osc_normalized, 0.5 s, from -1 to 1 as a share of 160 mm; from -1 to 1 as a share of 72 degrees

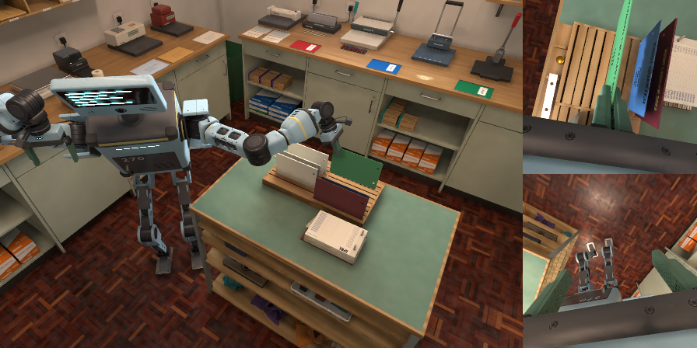R 382 -202 434, 0 0 -100, 0 -100 0, 110. L 276 825 236, 32 37 -87, 75 -67 -1, 1. Base. Camera 1314 334 1166, -72 11 -69, 15 99 0

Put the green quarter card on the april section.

[0.000, 0.000, 0.000, 0.000, 0.000, 0.000, -1.00, 0.364, -0.223, 0.165, 0.141, 0.192, 0.015, 1.00, 0.000, 0.000, 0.000]
